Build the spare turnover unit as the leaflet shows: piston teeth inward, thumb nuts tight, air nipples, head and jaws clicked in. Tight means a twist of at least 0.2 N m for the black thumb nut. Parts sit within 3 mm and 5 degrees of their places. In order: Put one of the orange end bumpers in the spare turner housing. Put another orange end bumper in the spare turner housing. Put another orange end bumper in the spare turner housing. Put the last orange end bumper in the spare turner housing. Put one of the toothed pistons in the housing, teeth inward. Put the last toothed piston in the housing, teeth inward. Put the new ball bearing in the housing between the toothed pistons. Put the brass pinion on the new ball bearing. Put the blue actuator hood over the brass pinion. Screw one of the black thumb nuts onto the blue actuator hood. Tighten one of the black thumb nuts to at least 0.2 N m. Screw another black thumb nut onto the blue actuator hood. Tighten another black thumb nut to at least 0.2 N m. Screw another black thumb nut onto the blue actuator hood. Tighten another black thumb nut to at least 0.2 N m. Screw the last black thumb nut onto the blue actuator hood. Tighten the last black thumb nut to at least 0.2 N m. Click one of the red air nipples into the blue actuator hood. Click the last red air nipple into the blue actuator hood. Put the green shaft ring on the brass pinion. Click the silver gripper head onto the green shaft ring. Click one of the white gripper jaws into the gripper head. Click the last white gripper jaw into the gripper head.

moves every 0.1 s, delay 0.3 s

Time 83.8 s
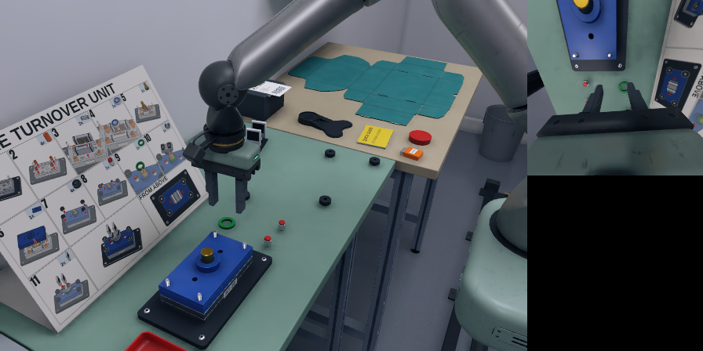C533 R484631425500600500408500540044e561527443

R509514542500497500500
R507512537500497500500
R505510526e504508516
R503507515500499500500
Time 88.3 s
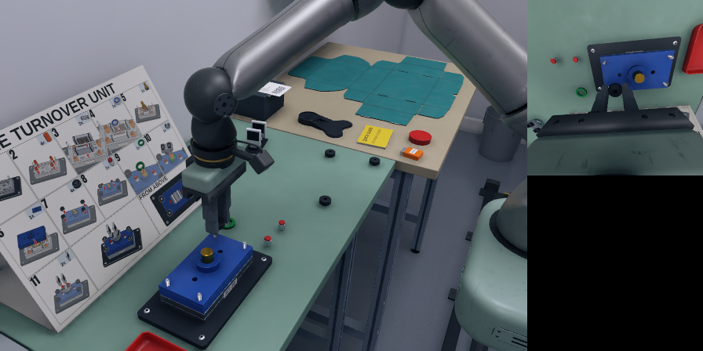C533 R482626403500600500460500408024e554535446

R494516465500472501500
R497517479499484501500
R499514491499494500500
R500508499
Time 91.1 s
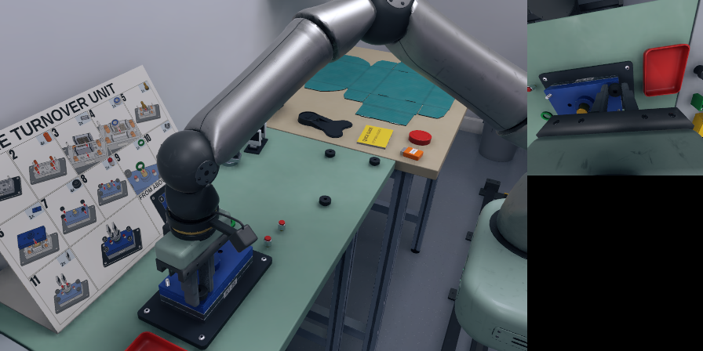C533 R478635375500600500448500414024e543543428

R500501501500555500500
R500501501500555500500
R500501501500555500500
R500501501500555499500
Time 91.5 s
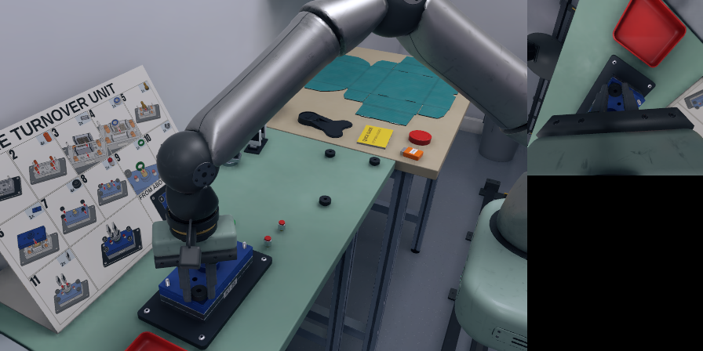C533 R477635375500600500400500492024e545538422

R500501501500555499500
R500501501500555500500
R501501501500555500500
R501501500500555499500
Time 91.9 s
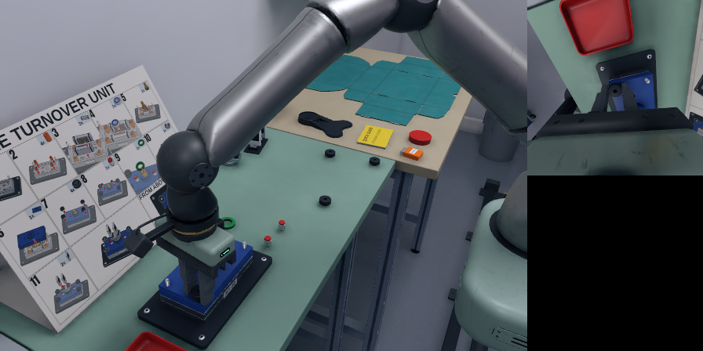C533 R477635375500600500421500561024e547534415

R501501500500555499500
R501501500500555500500
R501501500500555500500
R501501500500554500500e503498487
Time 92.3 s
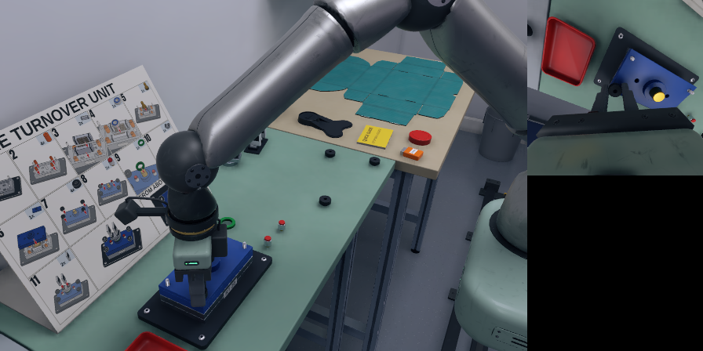C533 R477635376500600500503500600024e549532408

R500501500500554500500
R500501500500555500500
R500501500500555500500
R500501500500555500500
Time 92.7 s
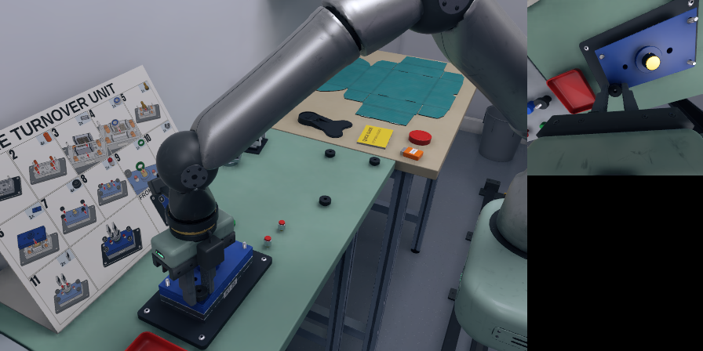C533 R477635376500600500576500565024e551530401

R500501500500555500500
R500501500500555500500
R500501500500555500500
R500501500500555500500
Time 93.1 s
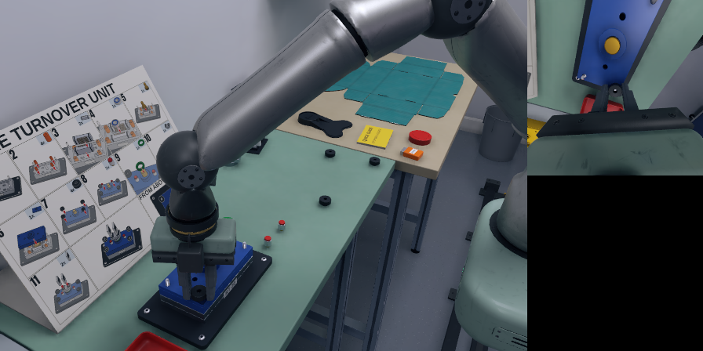C533 R477635376500600500600500497024e553530394

R500501500500552500500
R499501500500542500500e504506479
R499501500500531500500e504508475
R500502501500526500500e506514464
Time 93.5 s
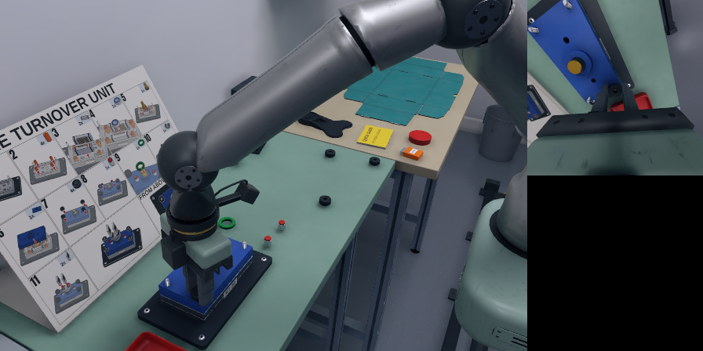C533 R478635376500600500556500417024e555531386

R500503501500525499500e508525449
R499501500500518500500e507525456
hold
hold
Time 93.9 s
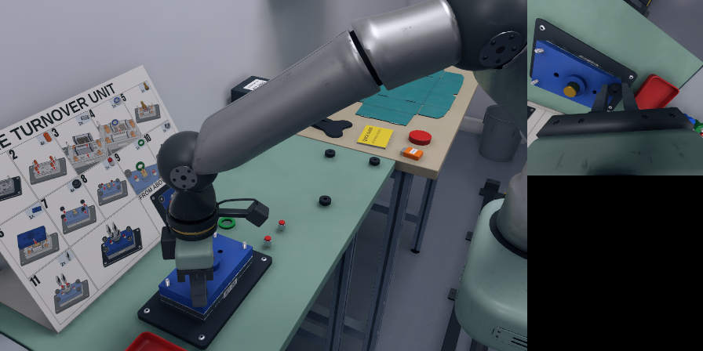C533 R478636376500600500511500401024e557534374

R499501501501500500515
R499501500501500500511
R500501500500499500500
R500500500500484500500
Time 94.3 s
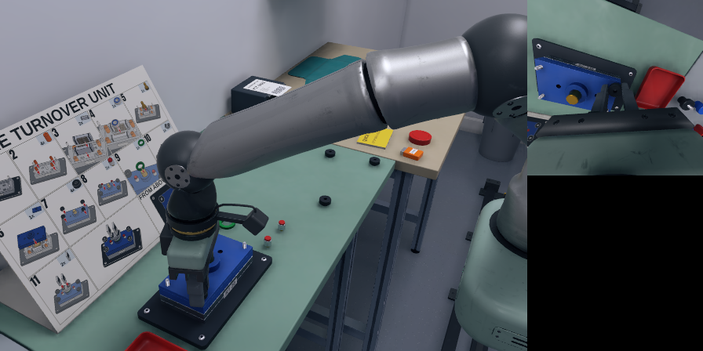C533 R478636376500600499490499401024e559540364

R500500500500460500500
R500500500500446500500
R501500500500442500500
R500499500499442500500e498491515
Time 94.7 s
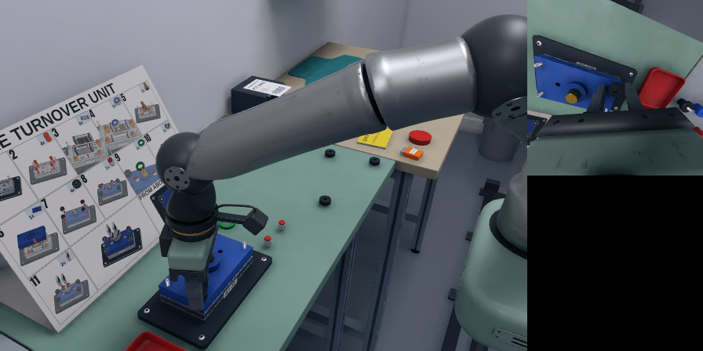C533 R477636376500600500493500400035e559540364

R500499500499442500500
R500500500500441500500
R500500500500442500500
R500500500500442500500
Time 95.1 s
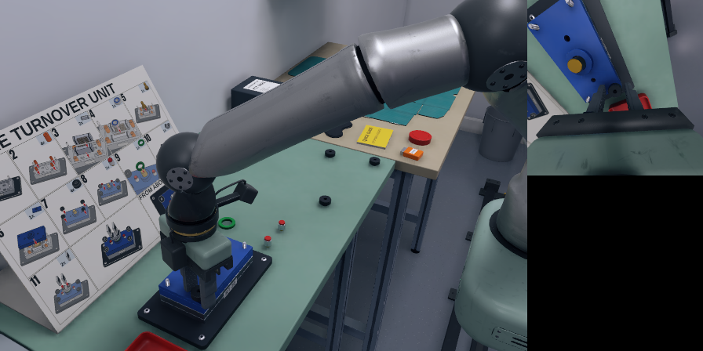C533 R478636376500600500575500433035e558536371

R500500500500441500500
R500500500500442500500
R500499500500442500500
R500500500500442499500
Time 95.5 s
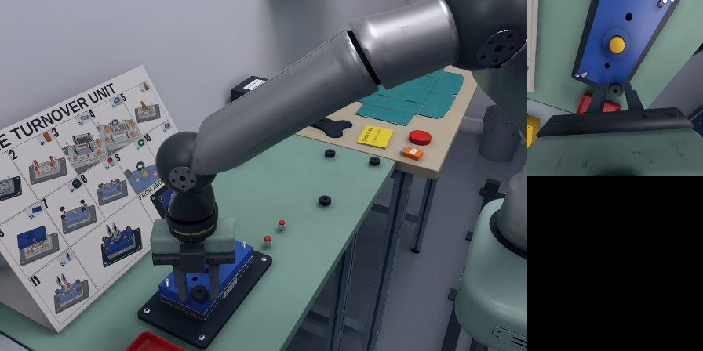C533 R477636376500600500599500516035e556533378

R500500500500442499500
R500500500500442500500
R500500500499442500500
R500500500500442500500e497499515
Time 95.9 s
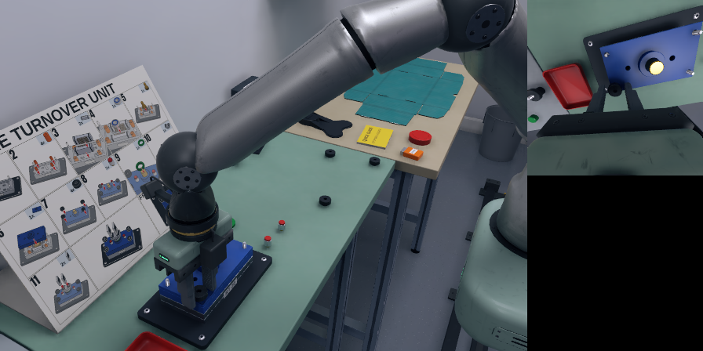C533 R477636376500600500549500587035e554531386

R500500500500442500500
R501500499500441500500
R500500501500442500500
R500500500500442500500
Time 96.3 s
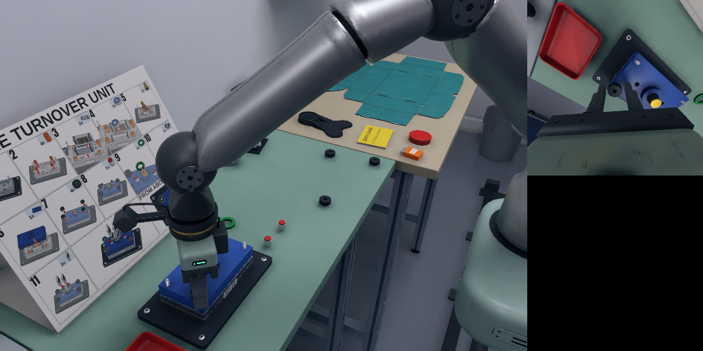C533 R477636376500600500474500597035e553530394

R500500500500442500500
R500500500500442500500
R500500500500442500500
R500500500500442500500e496504514
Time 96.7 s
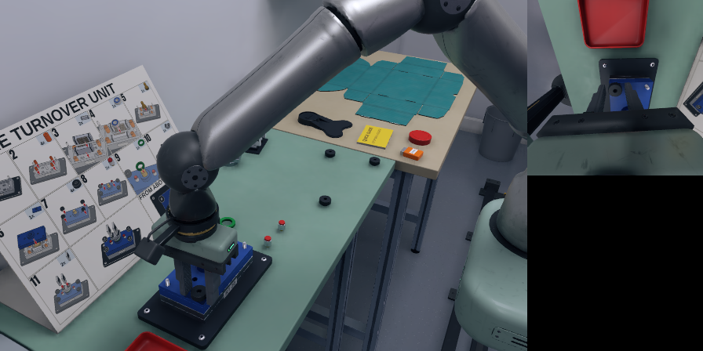C533 R478635375500600500405500531035e551531402

R500500501500442500500
R500500500500441500500
R500500500500442500500
R500500500500442500500
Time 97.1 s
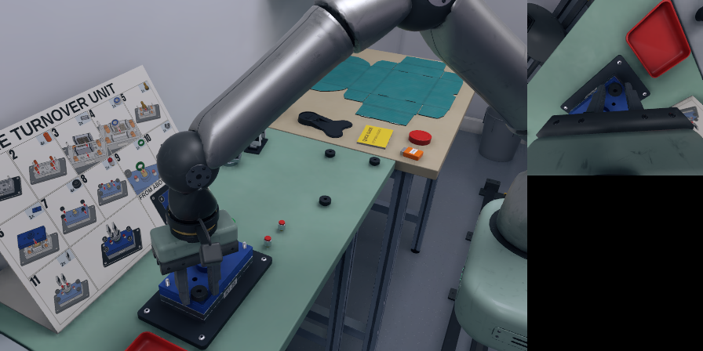C533 R477635376500600500416500445035e549532409

R500500500500442500500
R500500500500457500500
R500501500500481500465
hold
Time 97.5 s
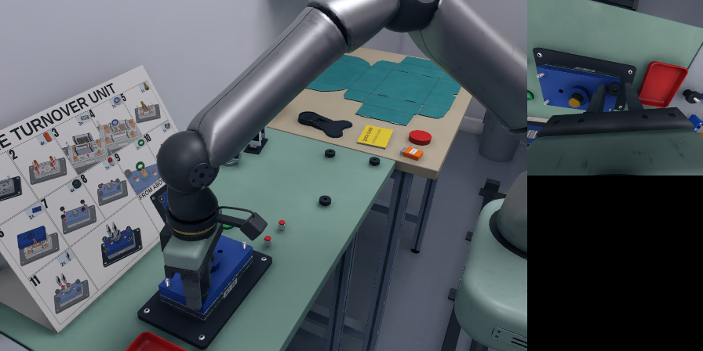C533 R477635376500600500490500401035e547535417

hold
hold
hold
hold
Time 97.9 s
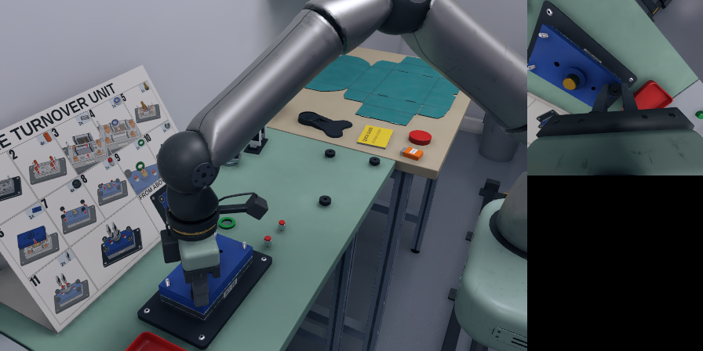C533 R477635376500600500529500404022e546537420

R500500500500522500500
R500500500500544500500
R500500500500551500500
R500500500500552500500
R500500500500552500500
R500500500500552500500
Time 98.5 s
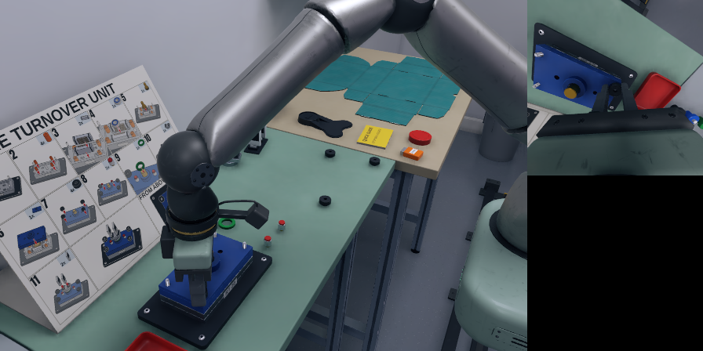C533 R477635376500600500496500400022e546535417

R500500500500552500500
R500500500500552500500
R500500501500552500500
R500500501500552500500e504496482
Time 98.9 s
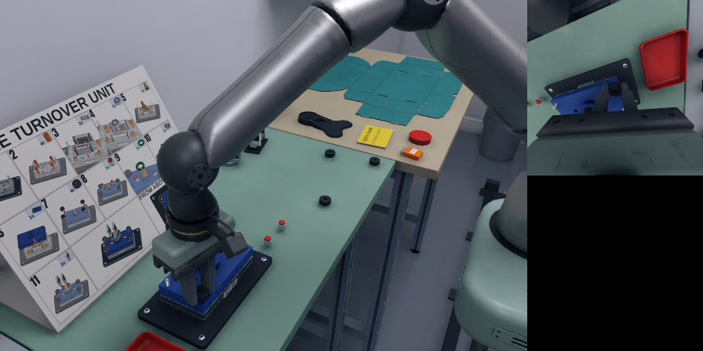C533 R477635375500600500426500432022e548533411

R500500501500552500500
R500500500500552500500
R500500500500552500500
R500500501500552500500
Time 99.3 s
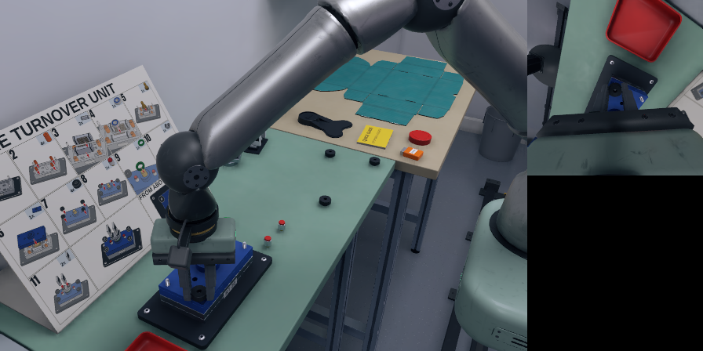C533 R477635375500600500400500505022e550531404

R500500501501552500500
R500500501501552500500
R500500500500552500500
R500500500500551500500
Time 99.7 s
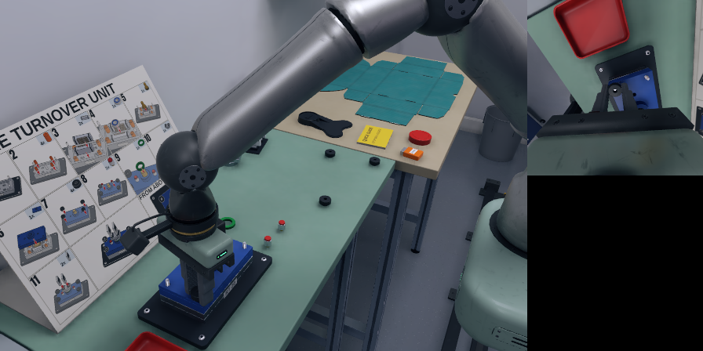C533 R477636375500600500434500575022e552530397

R500500500500551500500
R500500500500552500500
R500500500500552500500
R500500500500552500500e504504481
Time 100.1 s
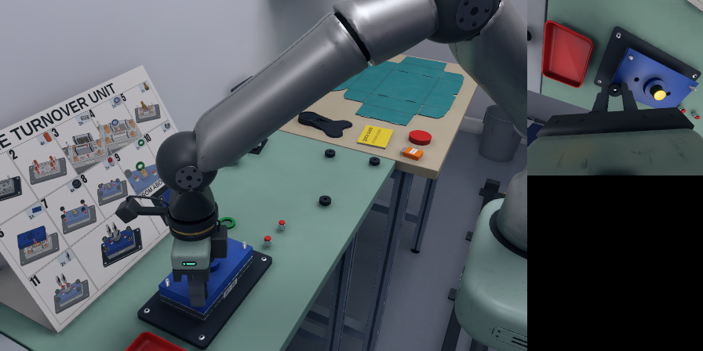C533 R477636376500600500507500600022e554530390

R500500500500552500500
R500500500500552500500
R500500500500552500500
R500500500500552500500
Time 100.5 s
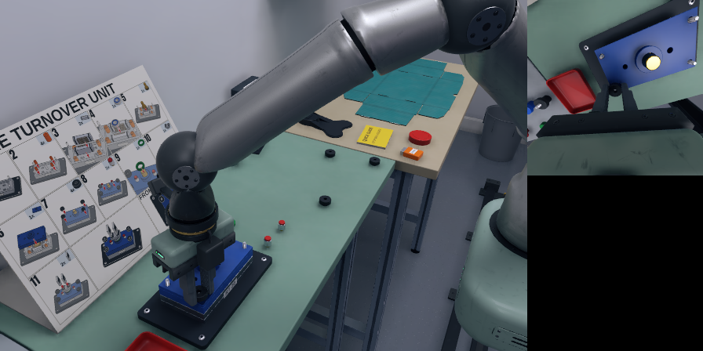C533 R477636376500600500576500565022e555531383

R500500500500552500500
R500500500500552500500
R500500500500551500500
R500500500500551500500
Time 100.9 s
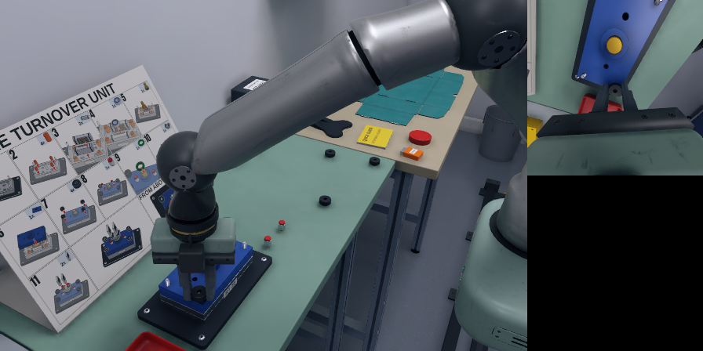C533 R477636376500600499600500491022e557533377

R500501500500552499500
R500501500500551499500
R500500500500540500500e502510485
R500500500501529500500
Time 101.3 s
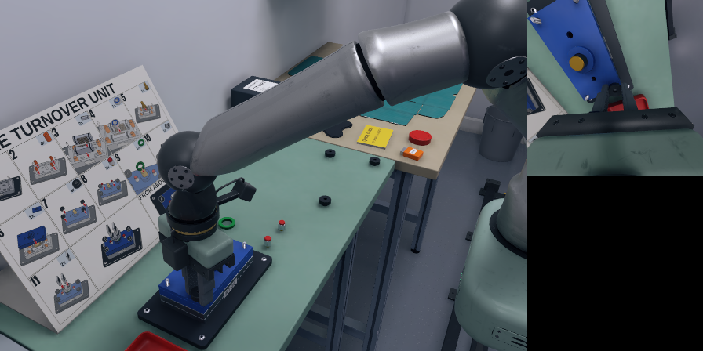C533 R477636376500600499564500423022e558536370

R500500500501524500500
R500501501500523500500e501513484
R500501501500517500500e502519477
R500500500501508500500
